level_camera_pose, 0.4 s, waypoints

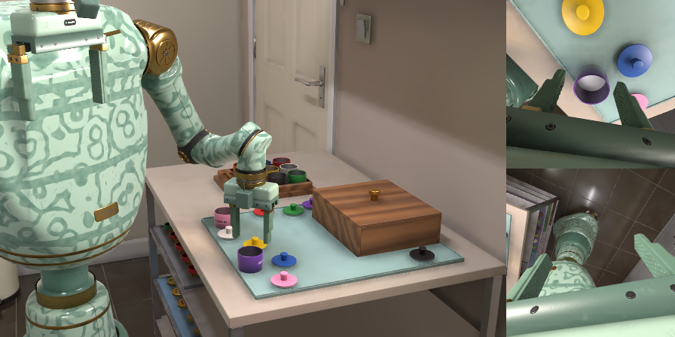R -253 190 854, 0 100 0, -57 0 -82, 110. L -9 593 1308, 0 100 -1, 90 0 -43, 65. Base. Camera 670, 0 32 95, 100 1 0
R437548463500600500443500418110 L498648577500600499590500457065 B500500500

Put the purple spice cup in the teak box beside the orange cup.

L497648571500600499590500457065
